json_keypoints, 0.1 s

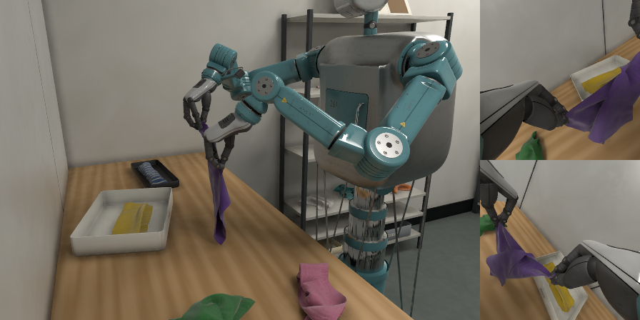R 544 -125 321, 1 8 -100, 97 22 3, 0, tips 14 41 125, 22 48 125, 5 49 125. L 558 84 265, -4 -27 -96, -100 9 1, 0, tips 14 -41 125, 21 -49 125, 3 -43 123. Base. Camera 839 913 532, -36 -89 -29, -92 38 -2
{"right": {"points": [542.5, -133.8, 440.2, 533.9, -127.0, 320.3, 553.4, -122.5, 320.8], "thumb": [13.8, 41.4, 125.1], "index": [21.7, 47.6, 124.8], "middle": [4.8, 48.8, 124.6]}, "left": {"points": [562.0, 117.2, 380.3, 547.7, 85.2, 265.1, 567.6, 83.5, 264.8], "thumb": [14.2, -41.3, 124.5], "index": [21.3, -48.9, 125.2], "middle": [3.5, -42.8, 123.3]}, "base": [0.0, 0.0, 0.000]}

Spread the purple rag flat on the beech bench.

{"right": {"points": [550.5, -140.0, 432.1, 541.4, -130.4, 312.4, 561.2, -128.1, 312.7], "thumb": [18.1, 70.2, 112.1], "index": [18.5, 29.9, 116.2], "middle": [5.0, 41.4, 120.5]}, "left": {"points": [560.8, 110.8, 400.3, 548.9, 87.9, 282.7, 568.8, 87.0, 282.5], "thumb": [18.5, -67.6, 112.6], "index": [18.8, -29.4, 116.1], "middle": [4.8, -38.7, 120.4]}, "base": [0.1, -0.2, 0.000]}
